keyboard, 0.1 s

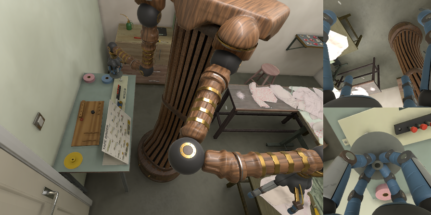R -331 1194 1309, 0 100 -1, -86 -1 -52, 17, tips 0 -18 179, 19 0 179, 0 19 179, -18 0 178. L 535 737 191, 0 100 0, -91 0 -42, 195, tips 0 110 179, 110 0 179, 0 -110 179, -110 0 179. Base. Camera 1339, 8 79 60, 100 -10 0

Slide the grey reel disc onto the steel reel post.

R> d9 f3 w6 q4 x15
